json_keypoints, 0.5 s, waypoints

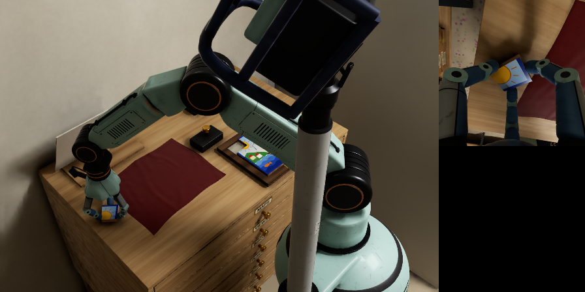R 466 346 26, -1 -1 -100, -16 -99 1, 45, tips 0 -30 147, 25 15 146, -28 16 147. Base. Camera -316 697 1027, 52 -51 -69, -70 -71 0
{"arm": {"points": [466.8, 347.1, 146.4, 471.4, 378.3, 26.1, 461.0, 314.3, 26.6], "thumb": [0.0, -29.9, 147.1], "index": [25.1, 14.9, 146.1], "middle": [-27.8, 16.5, 146.5]}, "base": [0.0, 0.0, 0.000]}

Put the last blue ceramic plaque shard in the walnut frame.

{"arm": {"points": [455.1, 262.1, 177.8, 447.6, 286.1, 57.8, 461.1, 238.1, 57.7], "thumb": [0.0, -23.6, 145.1], "index": [19.8, 11.9, 144.2], "middle": [-21.1, 10.8, 144.1]}, "base": [0.0, -0.2, 0.000]}
